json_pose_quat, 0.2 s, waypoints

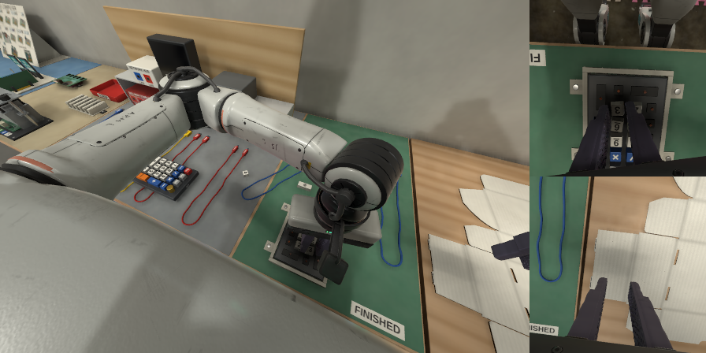R 399 -335 127, 0 0 -100, 2 -100 0, 30. L 289 -13 51, 0 0 -100, -20 98 0, 22. Base. Head 25 52. Camera 138 32 457, 56 26 -79, 42 -91 0
{"right": {"position": [0.399, -0.335, 0.127], "rotation": [0.001, 1.000, 0.011, 0.002], "gripper": 0.030}, "left": {"position": [0.289, -0.013, 0.051], "rotation": [0.001, 0.103, -0.995, 0.001], "gripper": 0.022}, "base": [0.000, 0.000, 0.000], "head": [0.438, 0.907]}

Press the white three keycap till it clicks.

{"right": {"position": [0.399, -0.336, 0.126], "rotation": [-0.002, 1.000, 0.004, 0.002]}, "left": {"rotation": [-0.002, 0.103, -0.995, 0.000], "gripper": 0.008}, "head": [0.426, 0.903]}
